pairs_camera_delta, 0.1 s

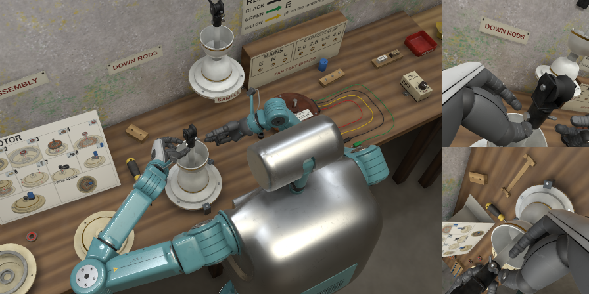R -36 -29 1558, -94 26 -20, -11 34 93, 11, tips 15 28 124, 15 65 126, 7 43 74. L -116 -3 1534, 69 -15 71, 62 62 -48, 12, tips 15 -28 124, 15 -66 126, 6 -44 75. Base. Camera 2452, 1 -53 -84

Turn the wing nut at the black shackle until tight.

R: grip=+1 thumb thumb_x=-1 thumb_y=+0 thumb_z=+1 index index_x=+0 index_y=+0 index_z=+0 middle middle_x=+0 middle_y=-1 middle_z=+0 | L: position x=+3 y=-2 z=+1 rotation rx=+0.2 ry=+0.0 rz=+0.0 grip=-1 thumb thumb_x=+0 thumb_y=+0 thumb_z=+0 index index_x=+0 index_y=+0 index_z=+0 middle middle_x=+0 middle_y=+0 middle_z=+0 | base forward=+0 left=+0 turn_left=+0.0
